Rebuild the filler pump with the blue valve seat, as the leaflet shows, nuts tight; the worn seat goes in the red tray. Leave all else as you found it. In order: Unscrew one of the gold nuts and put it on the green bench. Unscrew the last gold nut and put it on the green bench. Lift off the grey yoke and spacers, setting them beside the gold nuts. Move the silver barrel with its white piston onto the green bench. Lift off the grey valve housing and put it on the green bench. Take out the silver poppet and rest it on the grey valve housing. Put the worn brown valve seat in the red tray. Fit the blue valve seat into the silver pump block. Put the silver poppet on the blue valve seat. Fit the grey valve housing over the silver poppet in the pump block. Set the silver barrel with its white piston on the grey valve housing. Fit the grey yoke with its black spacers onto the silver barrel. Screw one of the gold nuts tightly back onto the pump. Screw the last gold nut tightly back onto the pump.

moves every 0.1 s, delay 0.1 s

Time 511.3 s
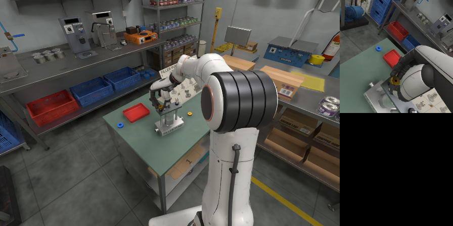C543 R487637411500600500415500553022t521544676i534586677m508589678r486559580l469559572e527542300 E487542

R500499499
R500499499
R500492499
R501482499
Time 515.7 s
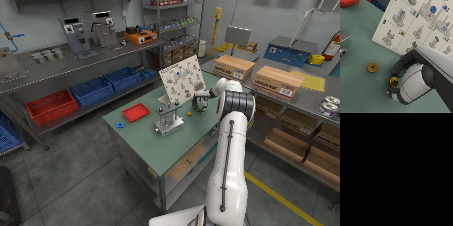C543 R554681457499600501447498585043t521534677i534598678m508598678r486559587l469557578e551579338 E487542

R496458497t500488500i500512500m500512500r500500503l502498504
R490453493r500500503l501500503
R480456486t500496500r500500503
R472463479r500500503
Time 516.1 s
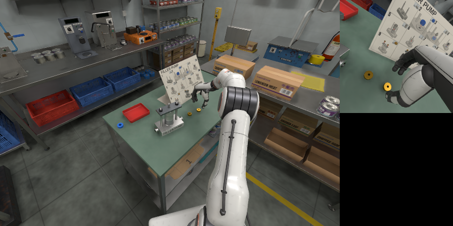C543 R552665456499600502447498585066t521523677i534610678m509610678r486558591l470555583e549572334 E487542

R466468475r500499502
R464470474
R463471474499500500500
R464472474
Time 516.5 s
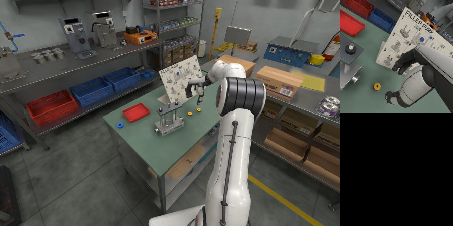C543 R537649445499600502447497585068t521522677i534611678m508611678r486557594l470555584e540555320 E487542

R464471474
R464471474
R464472474
R464472473
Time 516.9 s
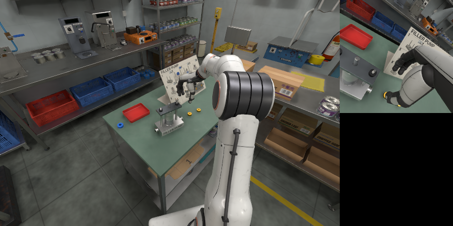C543 R521637435499600502447498585068t521522677i534611678m508611678r486557594l470555584e534546307 E487542

R465471474
R465475474
R465486474
R470500478
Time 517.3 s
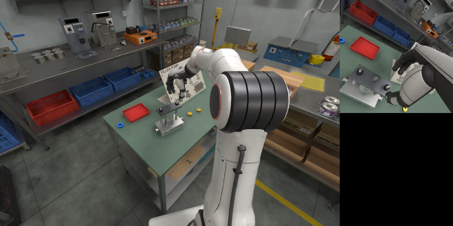C543 R506626424499600502447498585068t521522677i534611678m508611678r486557594l470555584e529541295 E487542

R483514487
R495519495
R500512499
hold
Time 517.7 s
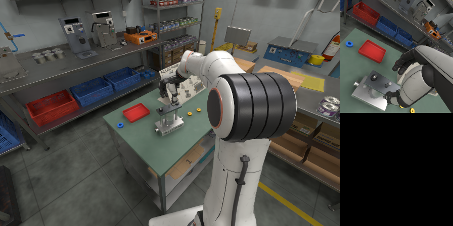C543 R499631419499600502447498585068t521522677i534611678m508611678r486557594l470555584e528540293 E487542

R501498499
hold
hold
R501510498
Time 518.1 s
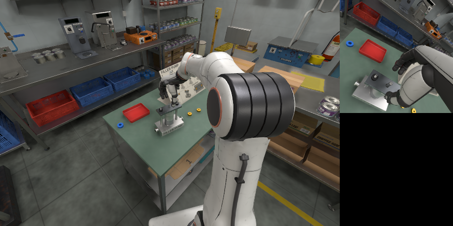C543 R499631419499600502447498585068t521522677i534611678m508611678r486557594l470555584e528540294 E487542

R502522498
R501529498
R501528499
R500520498
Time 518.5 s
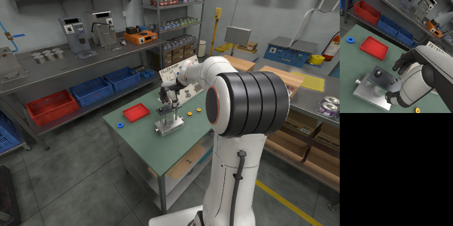C543 R499642419499600501447498585068t521522677i534611678m508611678r486557594l470555584e528541297 E487542

R501511498
R501504499
R501501499
hold
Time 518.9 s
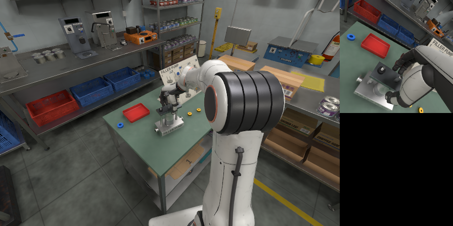C543 R499646419499600501447498585068t521522677i534611678m508611678r486557594l470555584e528542298 E487542

Rt500503500i500497500m500497500
Rt500509500i500491500m500492500
Rt500512500i500488500m500488500
Rt500506500i500494500m500494500
Rt500505499i499498499m500499499r500500499l500501499
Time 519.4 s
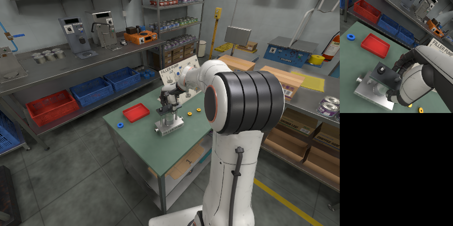C543 R499646419499600502447498585054t521529677i534604678m508604678r486557594l470555584e528542298 E487542

Rt501515496i498494498m500495497r500500496l500501497
Rt502525494i498489497m500490496l501500496
Ri499488498m500489497r500500496l501501496
Rt502526494i499485497m500487496r500500496l501501496
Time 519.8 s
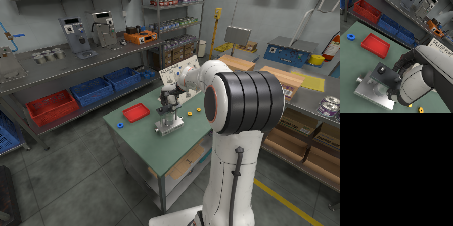C543 R499646419499600501447498585051t521531676i533603678m509603677r486557590l470556581e528542298 E487542

Rr500500496
Rm500487497r500501496l500501497
Rr500501496l500501497
hold
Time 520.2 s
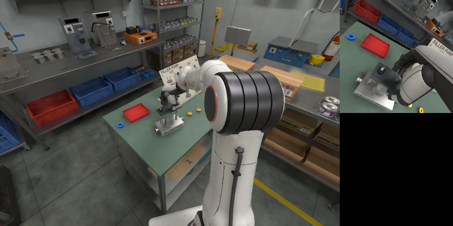C543 R499646419499600501447498585050t521531676i534603678m509603677r486558585l470557577e528542298 E487542

Rr499501496l500501497
hold
hold
Rr500502498l500501499
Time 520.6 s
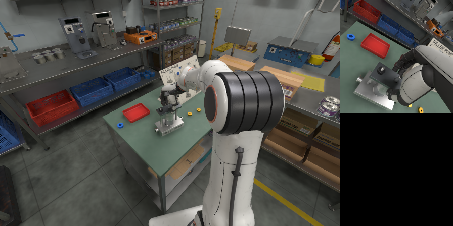C543 R499646419499600502447498585050t521531676i534602678m509603677r486559581l469559573e528542298 E487542

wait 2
R501494499
R501489499
R501483499
R500479498
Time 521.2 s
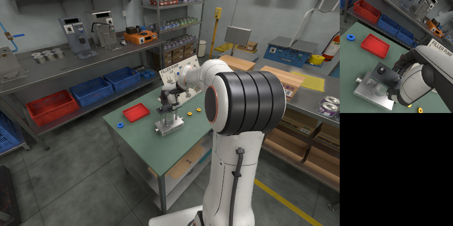C543 R499644419499600502447498585050t521531676i534602678m509603678r486560580l469559573e528541297 E487542

R500476499
R501474499
R503471501
R507470504
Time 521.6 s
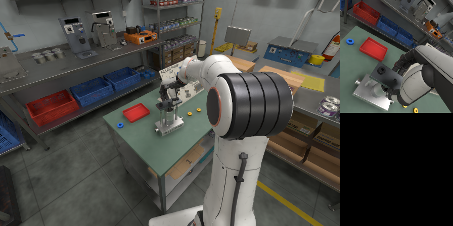C543 R499635419499600502447498585050t521531676i534602678m509603678r486560580l469559573e529540294 E487542

R521480514
R535494525500501500500
R543503531
R543504531500501500500
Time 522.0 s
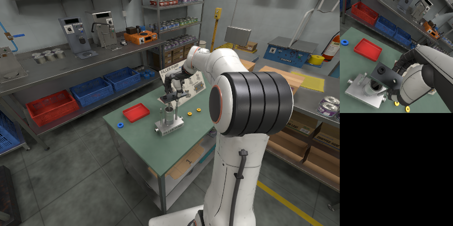C543 R510627427499600502448498585050t521531676i534602678m509603678r486560580l469559572e532543301 E487542

R543503530
R542503529501502500500
R542505529
R540509529
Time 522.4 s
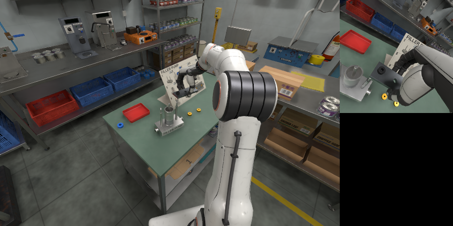C543 R528629440499600501449498586050t521531676i534602678m509603678r486560580l469559572e538551314 E487542

R537518527501502499500
R532528522
R522538514
R512546508
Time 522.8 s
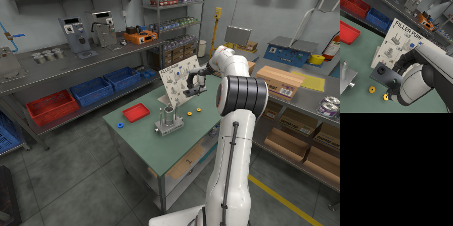C543 R544639451499600501450499587050t521531676i534602678m509603678r486560580l469559572e544560325 E487542

R504550502
R500551499
R498551498
R498549498
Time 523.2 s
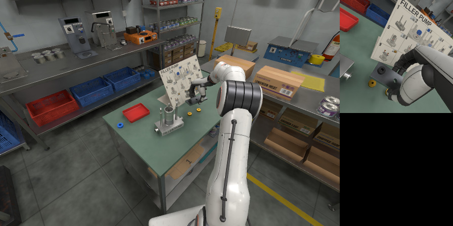C543 R546659452499600501450499587050t521531676i534602678m509603678r486560580l469559572e545565329 E487542

R498542498
R499531498
R499519499
R499510498
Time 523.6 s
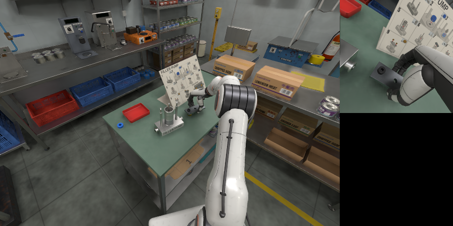C543 R546678452500600501450499587050t521531676i534602678m509603678r486560580l469559572e546570334 E487542

R499503499
hold
hold
hold
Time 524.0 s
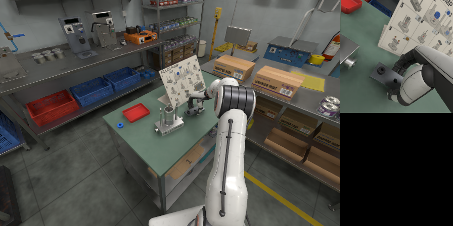C543 R546681452500600502451498587050t521531676i534602678m509603678r486560580l469559572e546572335 E487542

hold
Rt503526494i499487498m499487496r499501499
R499499498
hold
R499500499
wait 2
Rt502520496i499490498m499490497
Rt500507499i500497499m500497499
R500499499t500499500i500501500m500501500
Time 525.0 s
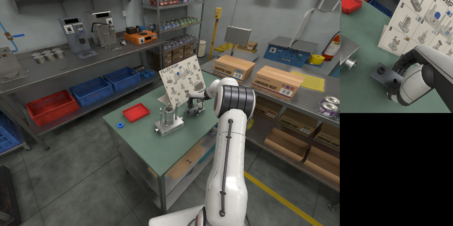C543 R545681452500600502451498587051t522531676i534602678m508602678r485561579l469559572e546571335 E487542

Rt500499500i500501500m500501500
Rt500498500i500502500m500502500
Rt500498500i500502500m500502500
Rt500495500i500506500m500506500r500499502l500499502
R500498499t500494500i500506500m500506500r501496504l500500504
R500496499r500497509l500498505
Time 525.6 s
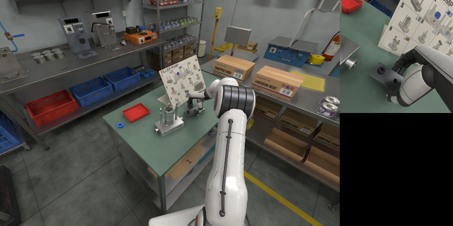C543 R545681452500600502451498587062t522525676i534608678m509608678r485560581l468559573e546571335 E487542

R500489499i499502500r500499506l502497508
R500476499r500500504
R499463498r500500503l500500504
R497453497r500500503l500500503
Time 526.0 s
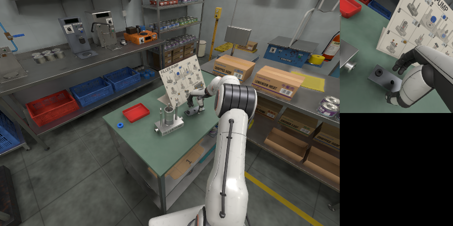C543 R546674452500600502451498587068t522522676i533611678m509611678r486557588l470556582e546570333 E487542

R492450494500498500500r500500503
R484455488499492500500r500500503
R476463482499486500500r500500503
R470468477499483500500
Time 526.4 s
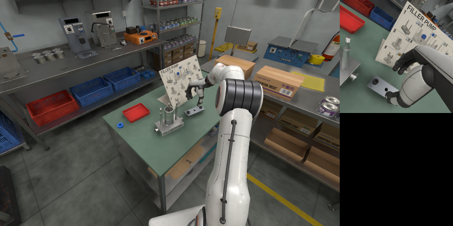C543 R539653448500600502441498581068t522522676i533611678m509611678r486557593l469556584e543560325 E487542

R466471473499482501500
R463473472499481501500
R463474472499480501500
R463474472499480501500
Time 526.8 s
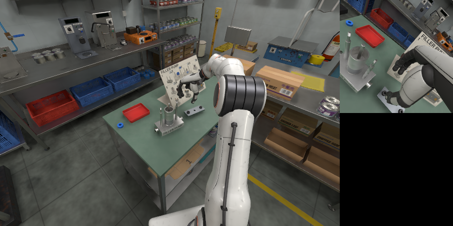C543 R526642438499600502424498565068t522522676i533611678m509611678r486557594l469556584e540556321 E487542

R463473472499481501500
R463473472498481500500
R464475473498481500500
R466479474499481501500
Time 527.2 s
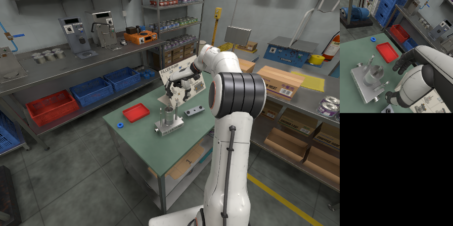C543 R510631427499600502409499540068t522522676i533611678m509611678r486557594l469556584e535551316 E487542

R472489478499484501500
R482507486498491501500
R491517493498496501500
R498512497
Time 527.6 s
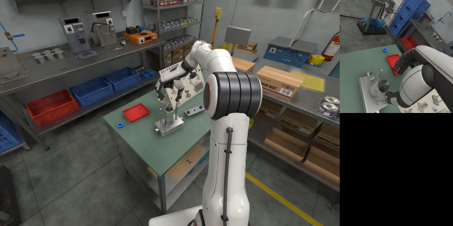C543 R500629419499600501403499523068t522522676i533611678m509611678r486557594l469556584e532550314 E487542

R500502498
hold
hold
hold
hold
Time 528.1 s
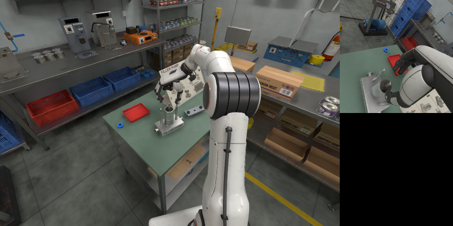C543 R499631419498600500402498522068t522522676i533611678m509611678r486557594l469556584e531551315 E487542

hold
R501500500
hold
R501499499
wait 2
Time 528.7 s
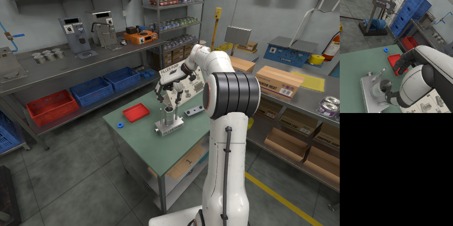C543 R499632419498600500402498522068t522522676i533611678m509611678r486557594l469556584e532551315 E487542

R501508499
R501518498
R501525498
R501526499
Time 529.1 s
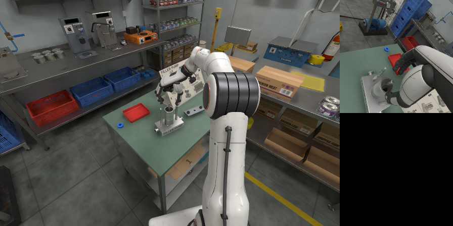C543 R500637419499600500402499522068t522522676i533611678m509611678r486557594l469556584e532551316 E487542

R501527498
R500525498
R500519499
R500511499
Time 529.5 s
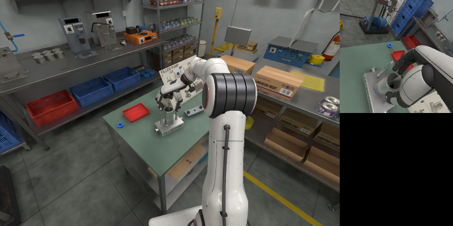C543 R500647418498600500402499522068t522522676i533611678m509611678r486557594l469556584e532553318 E487542

R500504499
hold
hold
Rt500504500i500496500m500496500
Rt500505500i500495500m500495500
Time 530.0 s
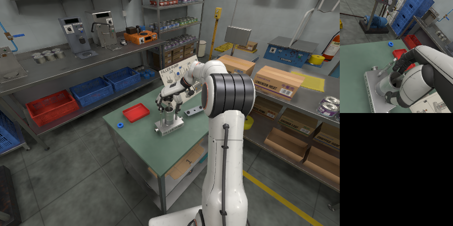C543 R500650418498600500402498522068t522522676i533611678m509611678r486557594l469556584e532553319 E487542

R501499499i500495500
Rt500504500i500495500m500495500
Rt500504500i500495500m500495500
Ri500495500m501500500
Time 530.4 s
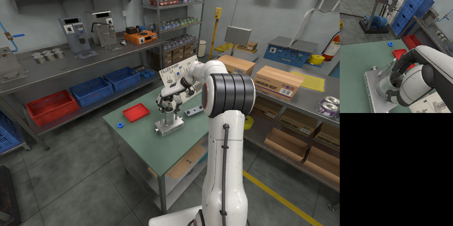C543 R500650418498600500402498522056t522527676i533605678m509605678r486557594l469556584e532553319 E487542

Rt499504500i500501500m500501500
Rt500503500i500498500m500498500
Rt501515497i499492498m499491498r500500497l501500498
Rt502526494i499485497m500485496r500500496l501501496
Rt502530492i498483496m500484495r500500496
